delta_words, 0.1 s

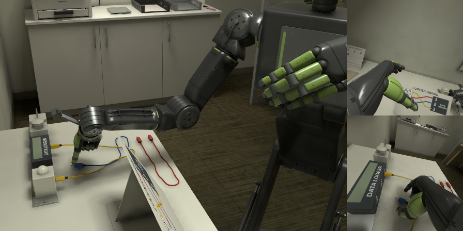R -297 666 1038, -35 94 -2, 0 2 100, 31, tips 15 15 124, 15 78 125, 7 43 74, -10 41 66, -21 39 60. L 185 227 589, -65 65 39, 62 16 77, 96, tips 15 12 123, 21 -106 124, 4 -106 125, -13 -107 122, -28 -104 102. Base. Camera 719, 1 45 89, 100 -2 0

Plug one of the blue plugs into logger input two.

R right 3 down 9 near 1 tipaway 1 cw 1 close 1t500500500m500500499r500500499l500500500 L right 1 tipaway 0 B500500500
